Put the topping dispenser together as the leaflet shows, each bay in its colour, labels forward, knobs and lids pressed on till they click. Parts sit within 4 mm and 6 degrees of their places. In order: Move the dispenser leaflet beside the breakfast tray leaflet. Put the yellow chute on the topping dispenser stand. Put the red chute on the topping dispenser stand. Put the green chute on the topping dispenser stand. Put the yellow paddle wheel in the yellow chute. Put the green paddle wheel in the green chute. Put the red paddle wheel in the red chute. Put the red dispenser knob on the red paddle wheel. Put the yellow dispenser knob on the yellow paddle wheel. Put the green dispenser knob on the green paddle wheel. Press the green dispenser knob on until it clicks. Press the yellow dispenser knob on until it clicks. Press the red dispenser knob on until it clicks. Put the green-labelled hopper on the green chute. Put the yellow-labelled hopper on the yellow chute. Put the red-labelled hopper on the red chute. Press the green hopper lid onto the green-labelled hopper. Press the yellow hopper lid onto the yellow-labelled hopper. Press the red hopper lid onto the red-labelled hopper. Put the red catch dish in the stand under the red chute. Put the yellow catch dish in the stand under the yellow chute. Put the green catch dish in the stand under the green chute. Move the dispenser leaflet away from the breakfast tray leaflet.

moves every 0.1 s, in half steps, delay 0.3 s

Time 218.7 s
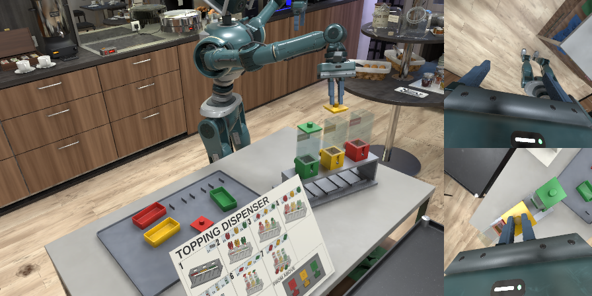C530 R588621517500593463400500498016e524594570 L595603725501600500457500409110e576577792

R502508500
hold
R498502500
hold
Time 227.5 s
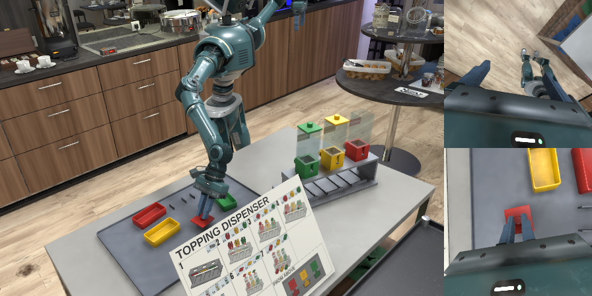C530 R474696476466585460423500564015e463617559 L595603725501600500457500409110e576577792

R584408528500482500500
R586406529500482500500
R586406529502482500500
R584408530502480500500
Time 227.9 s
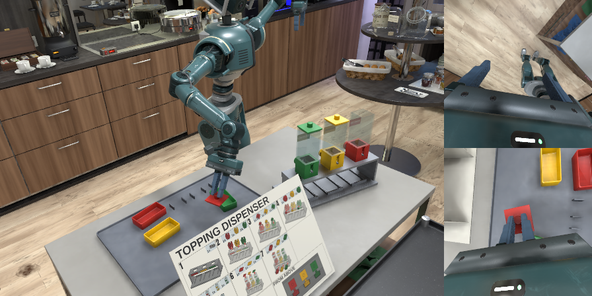C530 R488677482472585456416500554015e457613561 L595603725501600500457500409110e576577792

R584408530500480500500
R586408529500482500500
R586408529500482500500
R586406529500480500500
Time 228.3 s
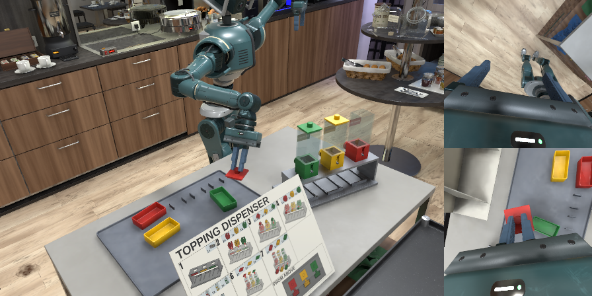C530 R506657488478585453409500542015e458611561 L595603725501600500457500409110e576577792

R584406530500480500500e557478489
R586410529500482500500e565474490
R593416531500480500500e570470493
R599424534500478500500
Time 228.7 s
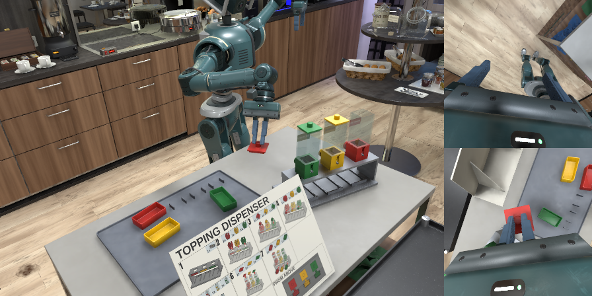C530 R524637495485585450404500529015e467610558 L595603725501600500457500409110e576577792

R605438537500476500500
R614454542500474500500
R620474543500474500500
R624488543498472500500
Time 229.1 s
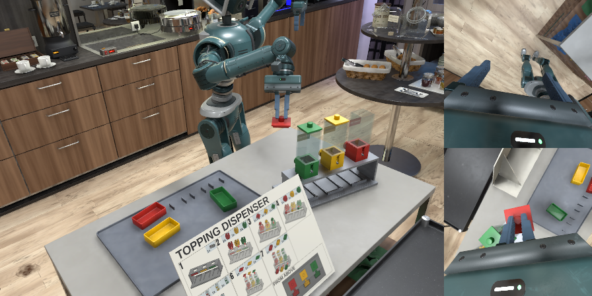C530 R543620502493585448401500515015e481604557 L595603725501600500457500409110e576577792

R625496545498472500500
R625500545500472498500
R625500545500472498500
R625500545500472500500
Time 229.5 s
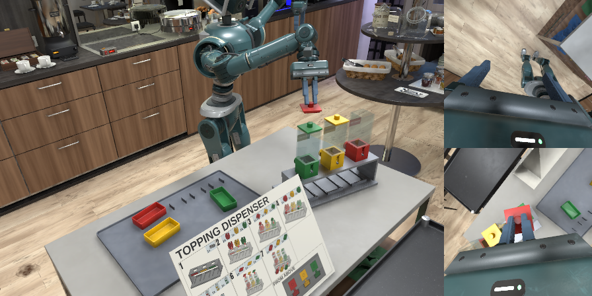C530 R568615511502585447400499495015e498599559 L595603725501600500457500409110e576577792

R625498547498472500500
R618500544498472498500
R601514538498476498500
R578530528500482500500
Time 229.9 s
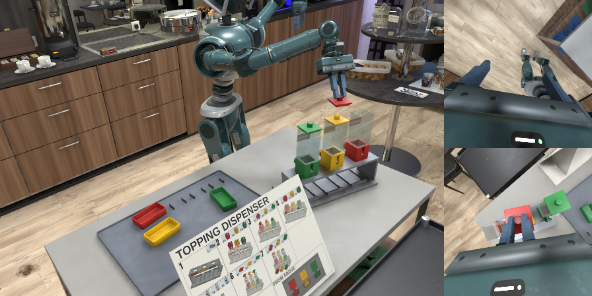C530 R594615521512585449403499476015e517597565 L595603725501600500457500409110e576577792

R548544516500488500500
R523546507
R506536501
R502522500
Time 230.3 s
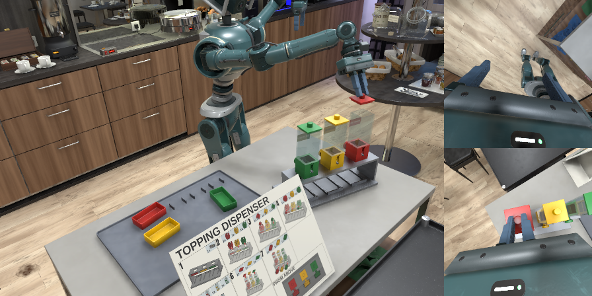C530 R613619528520585451408499461015e533596576 L595603725501600500457500409110e576577792

R500512500
R500508500
hold
hold
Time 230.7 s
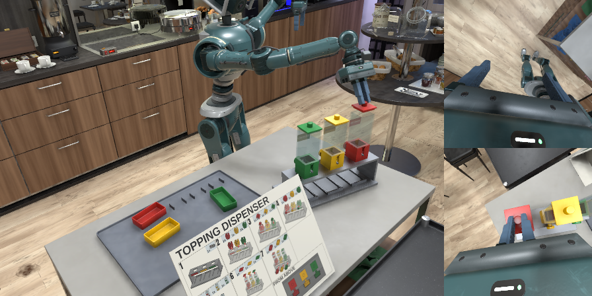C530 R615626529521585452409500459015e534599576 L595603725501600500457500409110e576577792

hold
R498506500500498500500
R498512500
R498516500
R500516500
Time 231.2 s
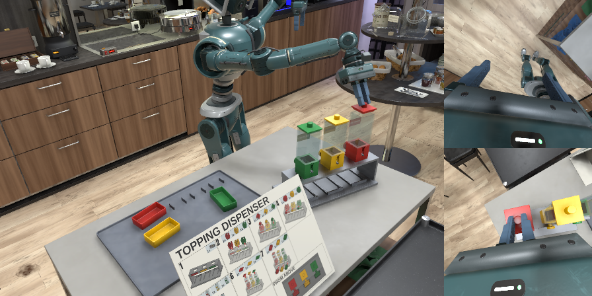C530 R615627529521585452409500460015e534600576 L595603725501600500457500409110e576577792

R500516500
R500514500
R500510500
hold
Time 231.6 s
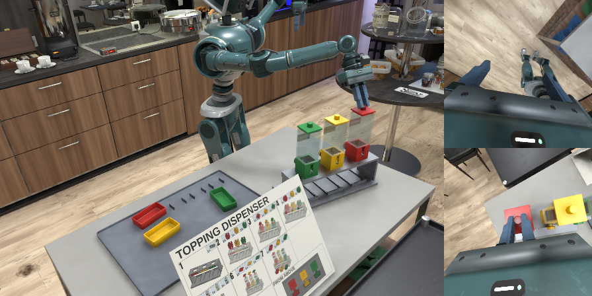C530 R615630529522585452409500459015e532602575 L595603725501600500457500409110e576577792

hold
hold
R502512498
R501518496
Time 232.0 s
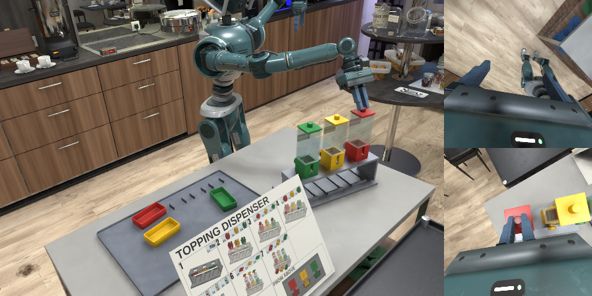C530 R615631529522585451409500459015e532602574 L595603725501600500457500409110e576577792

R501522496
R503528494
hold
hold
hold
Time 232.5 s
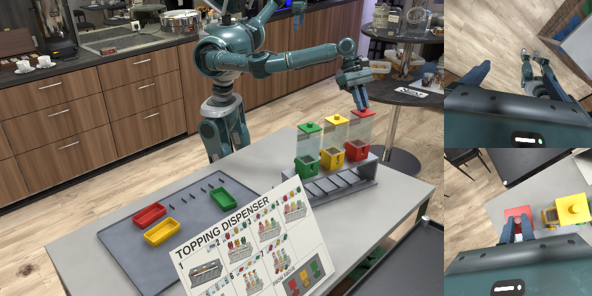C530 R615631529523584451409500459015e532603574 L594603726501600499457500409110e576577792

R501532494
hold
R501534494
hold
hold
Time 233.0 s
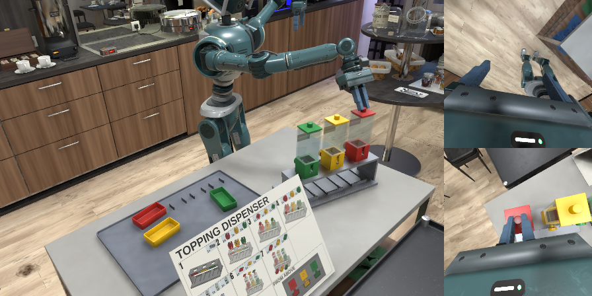C530 R615631529523584450409500459015e532603574 L594603726501600499457500409110e576577792

R501522496
R500512498
R500506500
R498502500
R498498500
R500494500
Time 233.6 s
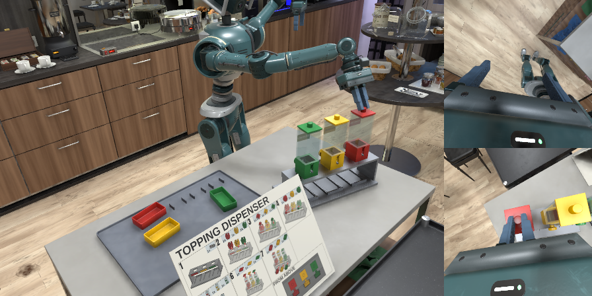C530 R615631529522584451409500459015e532603574 L595603725501600500457500409110e576577792

hold
R500494502
hold
hold
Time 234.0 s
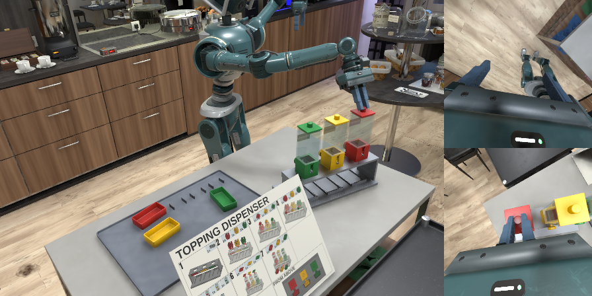C530 R615631529522585452409500459015e532602574 L595603725501600500457500409110e576577792

hold
R500492500
R500484500
R500484500
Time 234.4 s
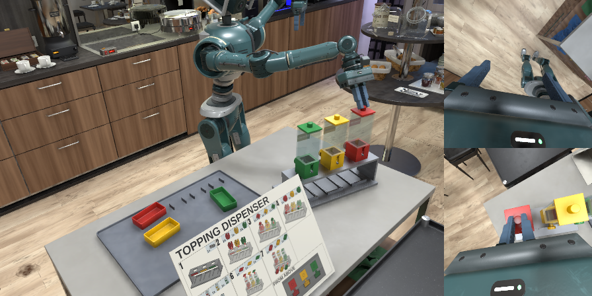C530 R615630529522585452409500459015e532602575 L595603725501600500457500409110e576577792

R500490500
hold
R500498500
hold
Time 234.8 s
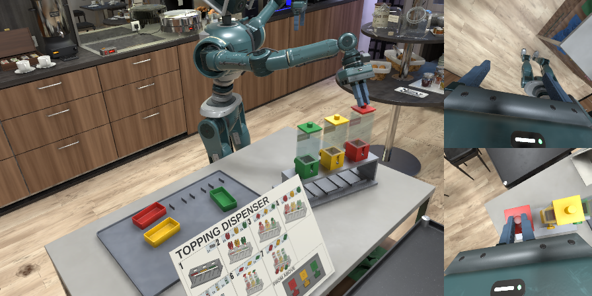C530 R615627529522585452409500459015e533600575 L595603725501600500457500409110e576577792

hold
R500506500
R502512500
R502516498
R500516500
R500516500
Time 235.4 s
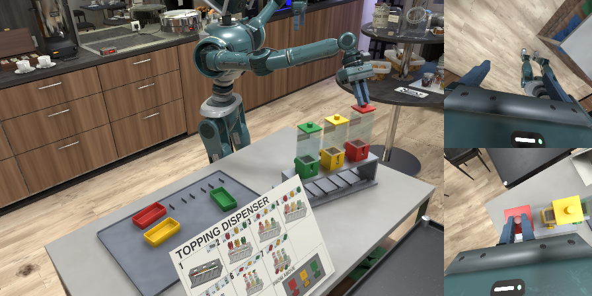C530 R615627529522585452409500459015e533600575 L595603725501600500457500409110e576577792

R500514500
R500510500
hold
hold
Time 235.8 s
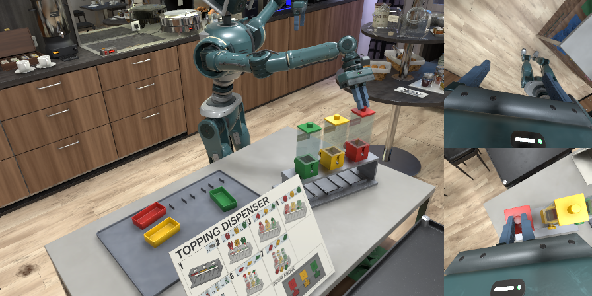C530 R615631529522585452409500459015e532602575 L595603725501600500457500409110e576577792

R500510498
R501516496
R501522496
R503528494500500502500
hold
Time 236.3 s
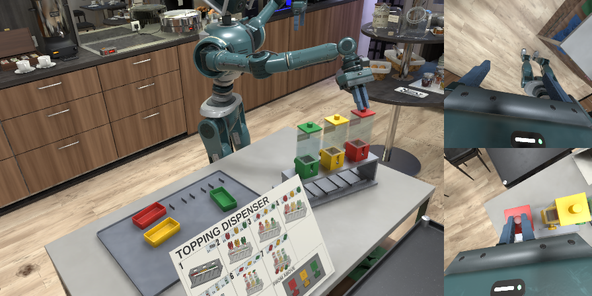C530 R615631529522584451409500459015e532602574 L595603725501600500457500409110e576577792

hold
hold
R501530494
R501532494
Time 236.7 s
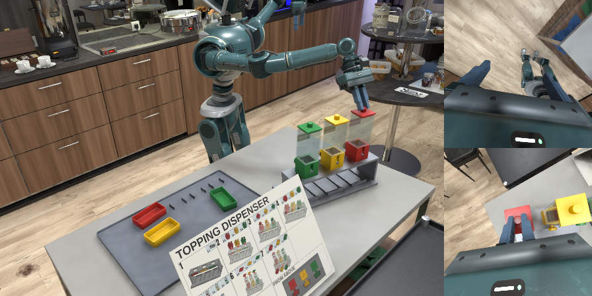C530 R615631529523584450409500459015e532603574 L594603726501600499457500409110e576577792

hold
hold
R503534494507500505500
R503534494507500507500
hold
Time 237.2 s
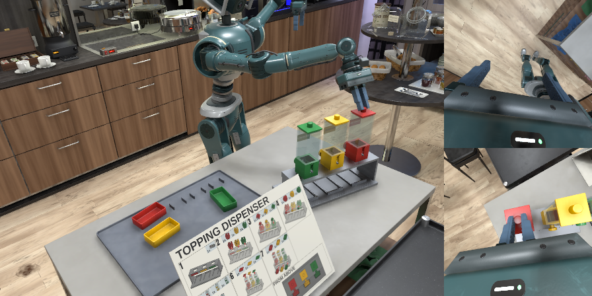C530 R615631529523583450409500459015e532603574 L594603726501600499457500409110e576577792

R501532494
hold
hold
hold
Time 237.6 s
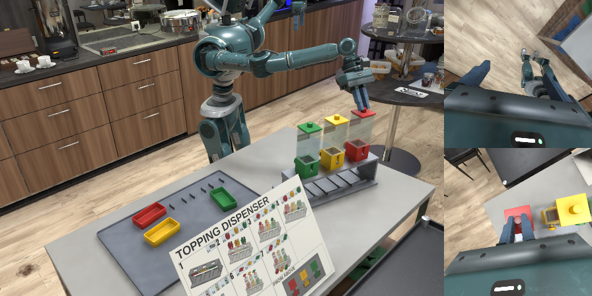C530 R615631529522584451409499459015e533602575 L594603726501600499457500409110e576577792

R501520496504500501500
R500510498
R500504500502500500500
R500500500500500500500
R500496500
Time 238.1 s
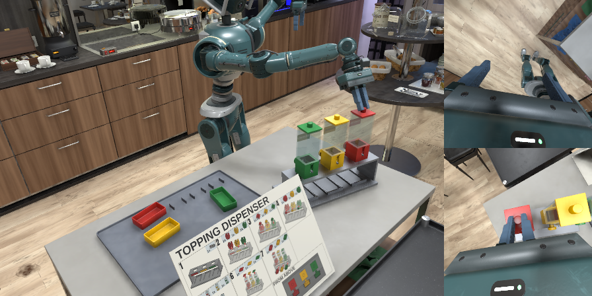C530 R615631529522585451409500459015e533603575 L595603726501600499457500409110e576577792

R500494500
R500492502
hold
hold
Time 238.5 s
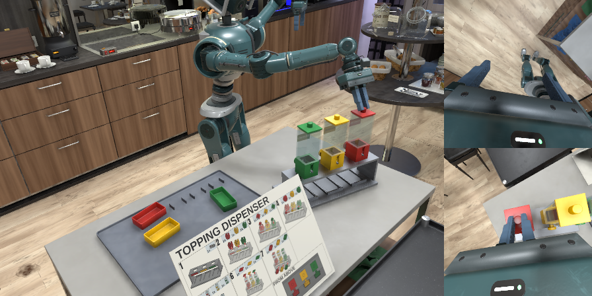C530 R615631529522585452409500459015e532602574 L595603725501600500457500409110e576577792

hold
R500502500
R500504500
R500506500
R500506500500500500515
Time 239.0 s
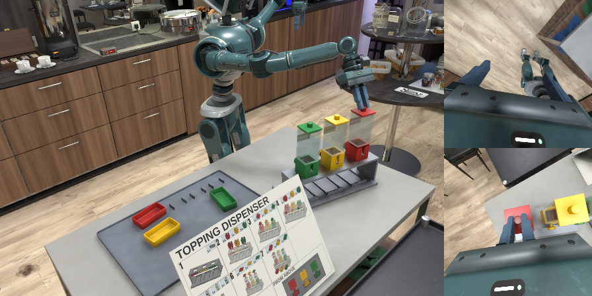C530 R615630529522585452409500459015e532602575 L595603725501600500457500409110e576577792

hold
hold
hold
R500498500
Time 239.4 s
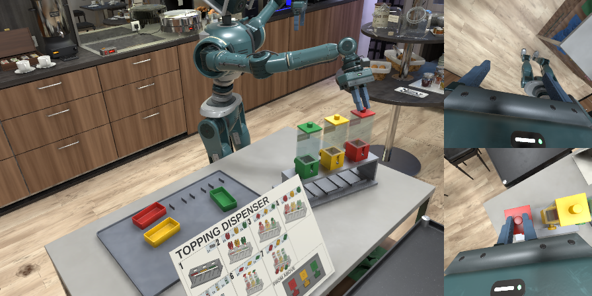C530 R615631529522585452409500459024e532602574 L595603725501600500457500409110e576577792

R498478500
R494456499
R475442497498504500503
R451446492498510500505
R417462482500516498500
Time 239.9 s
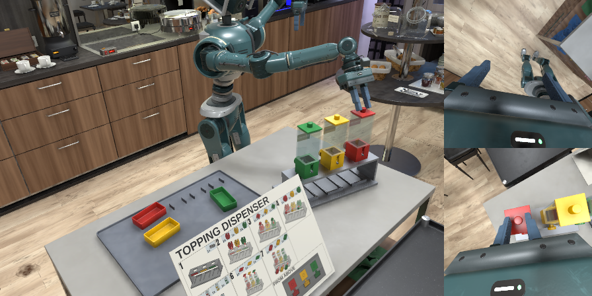C530 R615630529522585452409500459030e532602575 L595603725501600500457500409110e576577792

R390484478500520498503
R374496476500522500500
R370500476500524500503
R370502478500524500500
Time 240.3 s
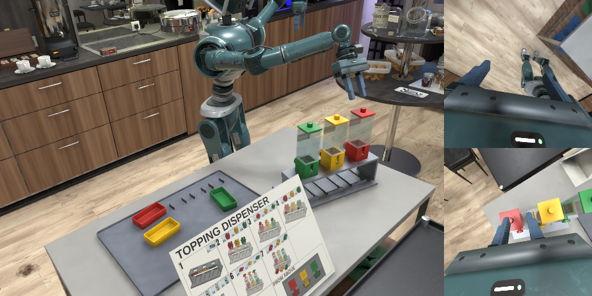C530 R605619527519584450407500464035e525598570 L595603725501600500457500409110e576577792

R370502478500524500503
R368502476500524502500
R368502476500524502503
R370502478500524500500
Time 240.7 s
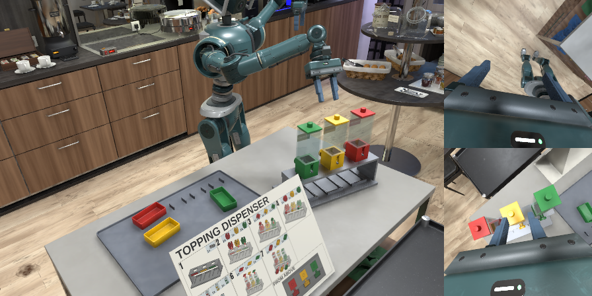C530 R579619522511584446402500480041e503601560 L595603725501600500457500409110e576577792

R370504478500524500503
R368508478500524502500
R370516478500524502503
R374528478498522500500
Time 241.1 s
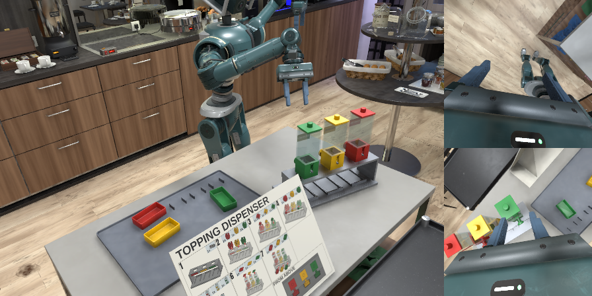C530 R552619517502583445400500497047e483604557 L595603725501600500457500409110e576577792

R378540479498522500503
R385554480500522502500
R389566482500520502500
R393574481498520500500e416512541
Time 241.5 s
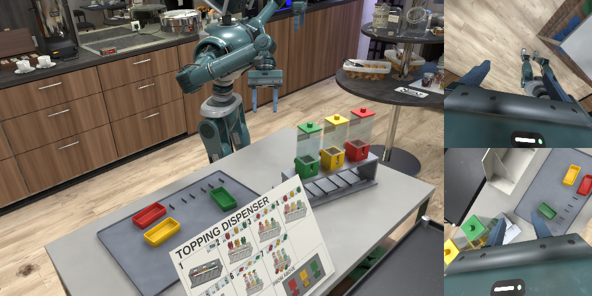C530 R525622512493583444401500513053e463607559 L595603725501600500457500409110e576577792

R393576483498520500505e427514543 Le502502498
R395576483500518500500
R397576483500518500500
R395578483500518502500
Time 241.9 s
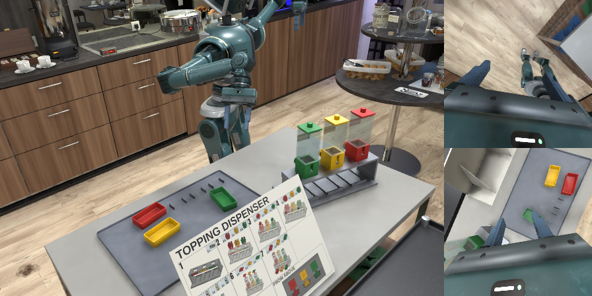C530 R502635508484582446404500528056e444610567 L595603725501600500458500409110e576577792

R397576485498518500505e458504537 Le502500500
R397574485498518500500e466508535
R397576485498520500500
R397576485500518502500
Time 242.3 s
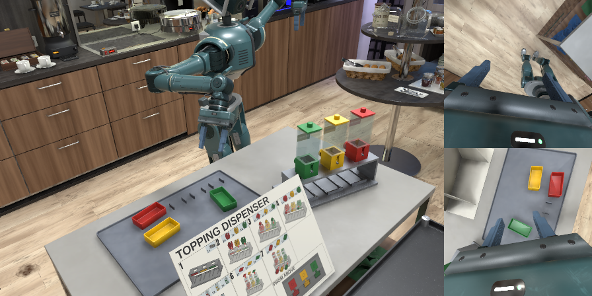C530 R480651504477582448409500540061e432611576 L595603725501600500457500409110e576577792

R395576485500518502504
R397574485498518500500
R401572484498518500500e495512507 Le500500500
R414566487500516500500
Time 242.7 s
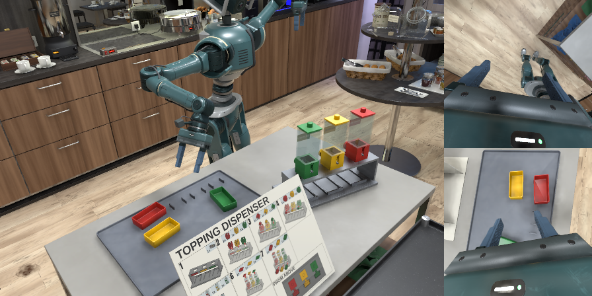C530 R459667500470582451415500552066e426612582 L595603725501600500458500409110e576577792

R430558489500512500500
R453550494500508500500
R473542497498504500503
R490532497
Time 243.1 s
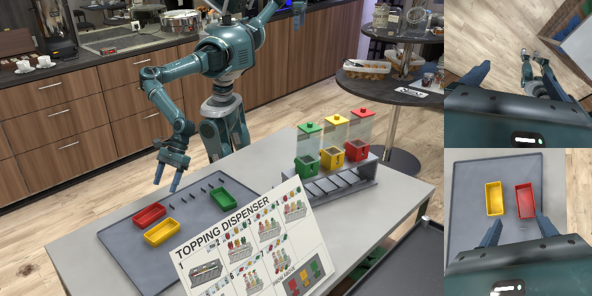C530 R439683497463582455422500563070e424613583 L595603725501600500457500409110e576577792

R496522499
R500512500
R500508500
R502504500
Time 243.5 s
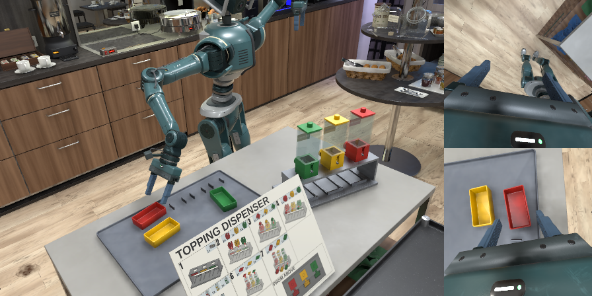C530 R432692495462581456425500566073e426614582 L595603725501600500457500409110e576577792

hold
hold
hold
R515494490500490500500
